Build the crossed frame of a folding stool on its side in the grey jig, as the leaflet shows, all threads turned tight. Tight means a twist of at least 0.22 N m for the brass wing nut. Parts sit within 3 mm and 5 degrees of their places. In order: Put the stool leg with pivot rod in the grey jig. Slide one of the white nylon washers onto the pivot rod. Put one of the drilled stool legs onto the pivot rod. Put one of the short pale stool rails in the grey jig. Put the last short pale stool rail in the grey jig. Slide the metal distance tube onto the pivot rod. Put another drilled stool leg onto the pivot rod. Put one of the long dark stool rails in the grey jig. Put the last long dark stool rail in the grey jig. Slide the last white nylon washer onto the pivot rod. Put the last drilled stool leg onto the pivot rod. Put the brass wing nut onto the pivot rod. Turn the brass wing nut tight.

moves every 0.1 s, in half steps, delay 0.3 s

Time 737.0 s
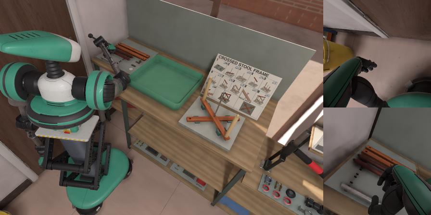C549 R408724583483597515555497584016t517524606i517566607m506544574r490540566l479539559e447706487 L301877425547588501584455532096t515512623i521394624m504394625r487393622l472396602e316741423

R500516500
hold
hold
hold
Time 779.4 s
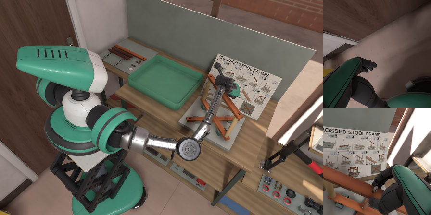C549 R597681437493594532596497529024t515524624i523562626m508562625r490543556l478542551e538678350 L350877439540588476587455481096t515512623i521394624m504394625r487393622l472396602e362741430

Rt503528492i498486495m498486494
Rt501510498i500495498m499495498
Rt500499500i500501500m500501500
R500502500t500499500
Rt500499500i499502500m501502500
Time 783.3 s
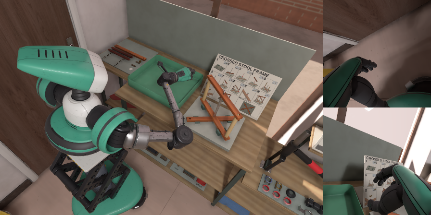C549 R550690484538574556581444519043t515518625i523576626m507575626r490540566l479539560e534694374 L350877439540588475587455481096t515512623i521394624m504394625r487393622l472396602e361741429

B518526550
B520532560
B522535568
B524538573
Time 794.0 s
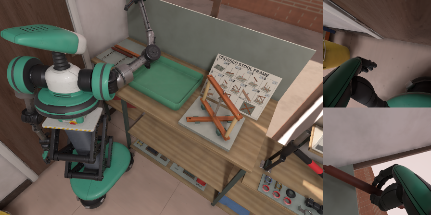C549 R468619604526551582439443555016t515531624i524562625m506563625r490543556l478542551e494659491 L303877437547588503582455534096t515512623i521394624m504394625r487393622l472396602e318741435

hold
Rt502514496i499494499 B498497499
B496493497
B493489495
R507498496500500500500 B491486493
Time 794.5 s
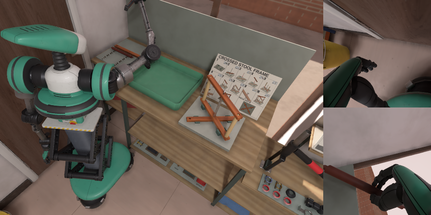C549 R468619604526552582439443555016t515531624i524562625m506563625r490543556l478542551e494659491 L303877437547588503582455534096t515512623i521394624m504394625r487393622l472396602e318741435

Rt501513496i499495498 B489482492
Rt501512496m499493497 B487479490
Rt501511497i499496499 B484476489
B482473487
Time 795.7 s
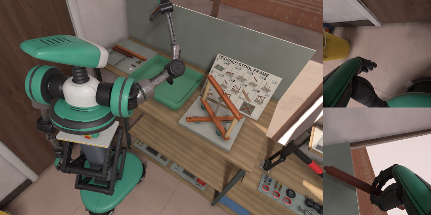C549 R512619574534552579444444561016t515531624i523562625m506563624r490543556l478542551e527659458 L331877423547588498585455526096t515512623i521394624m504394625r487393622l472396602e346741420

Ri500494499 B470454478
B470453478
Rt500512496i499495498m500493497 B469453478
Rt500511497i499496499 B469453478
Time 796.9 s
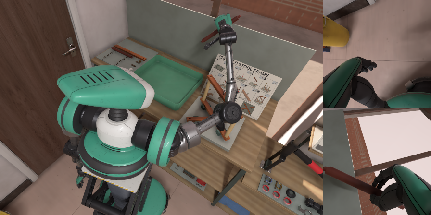C549 R592620498549552570457444571017t515531624i523562625m506563625r490543556l478542551e582659385 L385877387546588489589455509096t515512623i521394624m504394625r487393622l472396602e397741382

B477464483
Rt501509498 B478466484
Rt501510497i499497499 B480469486
Rm500494497 B482472487
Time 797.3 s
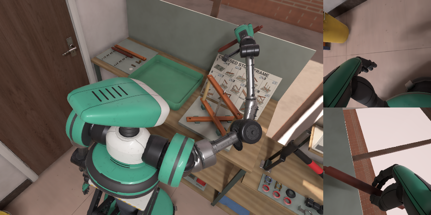C549 R609619477552552568461444573017t515530624i524562625m506563625r490543556l478542551e595659362 L397877376545588487589455505096t515512623i521394624m504394625r487393622l472396602e410741369

B484476489
Rt500510497i500496499 B486479490
Rt500513496i500495499m499493497 B489482492
Rt501514496 B491485493
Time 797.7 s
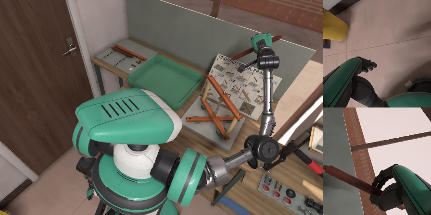C549 R625619455555552565464444575017t515531624i523562625m507563625r490543556l478542551e605659343 L408877365544588485589455500096t515512623i521394624m504394625r487393622l472396602e420741358

Rm499492497 B493489495
B496493497
Rt501513496m500493497
Rt500512497
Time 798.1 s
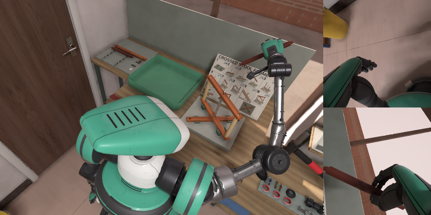C549 R632619445557552564466444575017t515531624i524562625m506563624r490543556l478542551e610659332 L414877359544588484589455498096t515512623i521394624m504394625r487393622l472396602e426741352

hold
Ri499496499
Rt501512497
Rt500511497i499497499m500494498
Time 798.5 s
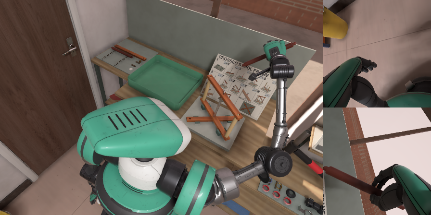C549 R633619444557552564466444575017t515531624i524562625m506563624r490543556l478542551e611659330 L414877358544588484589455498096t515512623i521394624m504394625r487393622l472396602e427741350

Rt500510497
Rt500509497m500495498
hold
hold
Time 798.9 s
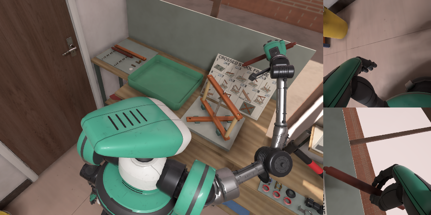C549 R633619443557552564466444575017t515531624i523562625m506563625r490543556l478542551e611659330 L414877358544588484589455498096t515512623i521394624m504394625r487393622l472396602e427741350

R501520498499494494500t500511497m500494497
R504544498498488489500t501513497i500496499m499493497
R507564497497482483500t501514496i499495499m499492497
R508572499497478480500
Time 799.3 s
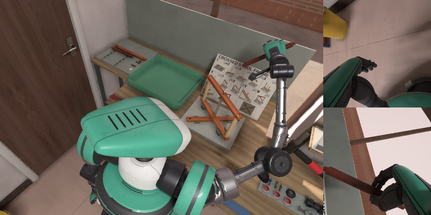C549 R633619444557551564466444575017t515531624i523562625m507563625r490543556l478542551e611659330 L414877359544588484589455498096t515512623i521394624m504394625r487393622l472396602e427741350

R510582497496476478500
R510588497495474477500t500512497m500493497
R510590497493472475500t500511497i500496499
R508590499493472475500t500510497m500494497
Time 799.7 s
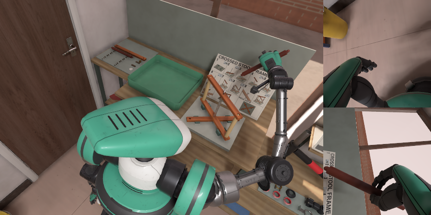C549 R634633444554546571449451571016t515531624i523562625m506563625r490543556l478542551e614666324 L414877359544588484589455498096t515512623i521394624m504394625r487393622l472396602e427741350

R510592500495474477500i500497499
R510592500495474477500t500509498m500495498e497538493
R508590499493472475500i500498499e496534499
R508588496494472474500i500497499e494534505
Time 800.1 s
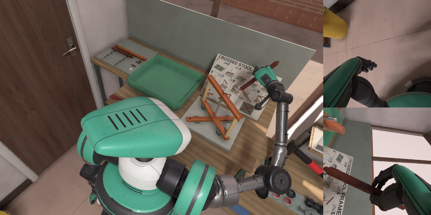C549 R635650443547540578430464561017t515531624i523562625m506563624r490543556l478542551e615675319 L414877359544588484589455498096t515512623i521394624m504394625r487393622l472396602e427741350

R503588492496472475500e493534503
R499584484497472476500
R489576470497472476500
R482568460499474477500
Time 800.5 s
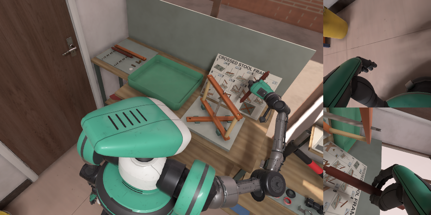C549 R636672443536535586412482544017t515531624i524562625m506563624r490543556l478542551e614683319 L414877358544588483589455498096t515512623i521394624m504394625r487393622l472396602e427742350

R482564473501478481500t500508498i499498500
R489562492501484488500
R495552511499492494500
R502538521t500507498m500496498
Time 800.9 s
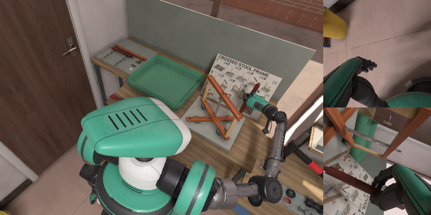C549 R634688436524531592403497526017t515531625i524562625m506563624r490543556l478542551e613690315 L414877359544588483589455498096t515512623i521394624m504394625r487393622l472396602e427741350

R501520516
Rt500506498i500498499m500496499r500499501l500500501
hold
R501498498t500507498
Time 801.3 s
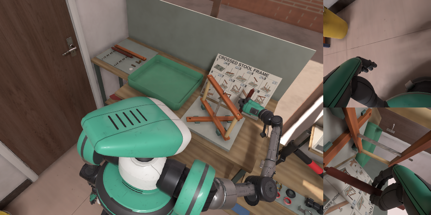C549 R633698439520529593402501521017t515531624i523563626m507563624r490543556l478542551e611695317 L414877359544588483589455498096t515512623i521394624m504394625r487393622l472396602e427742350

Rt500512497i499496499m499493497
Rt502522493i499491497m499489495r500500501l501499501
Rt503531487i498486495m499484492
Rr500500499l501500500
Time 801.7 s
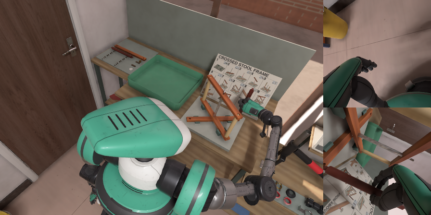C549 R633698439520529593402501521017t515530624i524563625m507563625r490542557l478542552e611695318 L414877358544588484589455498096t515512623i521394624m504394625r487393622l472396602e427741350

Ri498485495l500501499
Rt502528488i498486495r500501498
Rt502527489
Rt502526490i498487496
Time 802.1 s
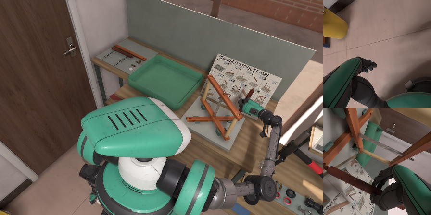C549 R633698439520530593402501521015t516533624i524562625m507563625r490542557l478541552e611695318 L414877359544588484589455498096t515512623i521394624m504394625r487393622l472396602e427742350

Rt502525490i498488496m499486493
R501498498t502523491i498489496m499486494
Rt501522492m499487495
Rt501521492i498490497
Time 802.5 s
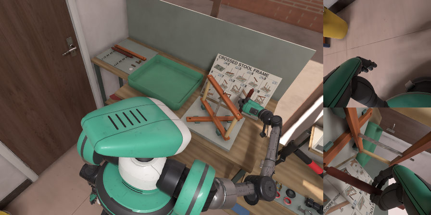C549 R633698439520530593402501521015t516532624i524562625m507563624r490543556l478542551e611695318 L414877359544588483589455498096t515512623i521394624m504394625r487393622l472396602e427742350

Rm499488495
Ri499491497
Rt501520493
R498498496
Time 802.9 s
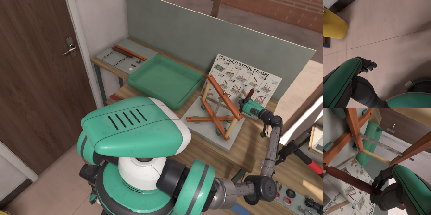C549 R633697439520530593402501521015t516532624i523562625m507563625r490543556l478542551e611695318 L414877359544588484589455498096t515512623i521394624m504394625r487393622l472396602e427742350

R494500491
R495500489
Re503494492
hold
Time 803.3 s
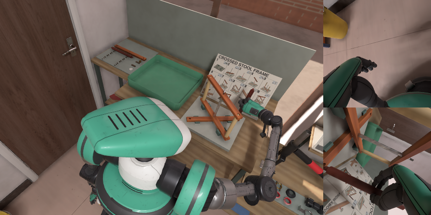C549 R633697438520530593402501521016t515532624i524562625m507563625r490543556l478542551e611695317 L414877359544588483589455498096t515512623i521394624m504394625r487393622l472396602e427742350

Rt501522492
hold
hold
R498500499
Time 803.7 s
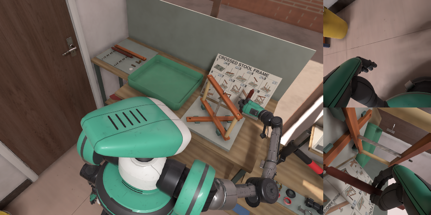C549 R632697437520529593402501521016t515532624i524562625m507562625r490543556l478542551e612694315 L414877359544588484589455498096t515512623i521394624m504394625r487393622l472396602e427741350

R497502500
R497502500
R499502502
R499502502
R500504500
R500504500
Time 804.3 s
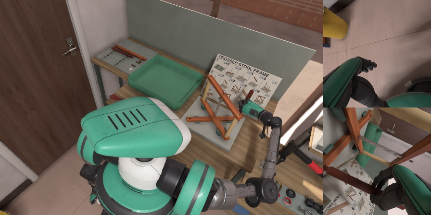C549 R632698437520530593402501521015t515532624i524562625m507563625r490543556l478542551e612694315 L414877359544588484589455498096t515512623i521394624m504394625r487393622l472396602e427741350

R500504500
R500506500
R500508500
R500500500
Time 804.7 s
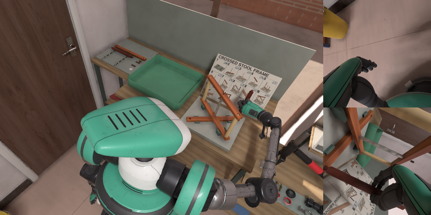C549 R632699437520530593402501521015t515532624i524562625m507563625r490543556l478542551e612695316 L414877359544588483589455498096t515512623i521394624m504394625r487393622l472396602e427741350

hold
hold
Rt502522492m499487494
hold
